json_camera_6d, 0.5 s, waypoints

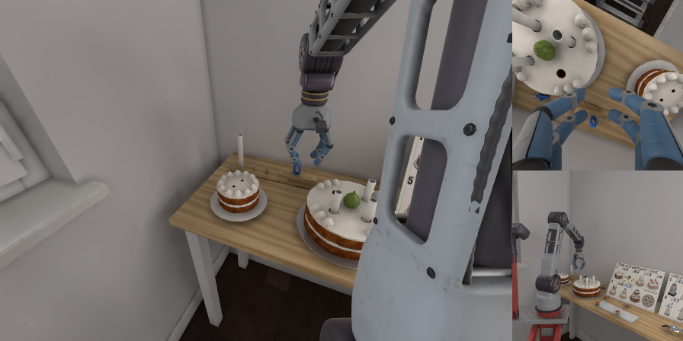R 136 -36 600, 2 82 57, -100 5 -4, 32, tips 18 -24 147, 18 24 147, -18 24 146, -18 -24 147. Base. Head -26 34. Camera 507, 0 -82 -57
{"arm": {"position": [0.136, -0.036, 0.600], "rotation": [0.060, 0.569, -0.820, -0.998, 0.047, -0.040], "gripper": 0.032, "thumb": [0.018, -0.024, 0.147], "index": [0.018, 0.024, 0.147], "middle": [-0.018, 0.024, 0.146], "ring": [-0.018, -0.024, 0.147]}, "base": [0.000, 0.000, 0.000], "head": [-0.449, 0.602]}

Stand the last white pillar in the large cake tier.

{"arm": {"position": [0.010, -0.132, 0.730], "rotation": [-0.056, 0.572, -0.818, -0.998, -0.027, 0.049], "gripper": 0.032, "thumb": [0.018, -0.024, 0.147], "index": [0.018, 0.024, 0.147], "middle": [-0.018, 0.024, 0.146], "ring": [-0.018, -0.023, 0.147]}, "base": [0.000, 0.000, 0.000], "head": [-0.449, 0.602]}
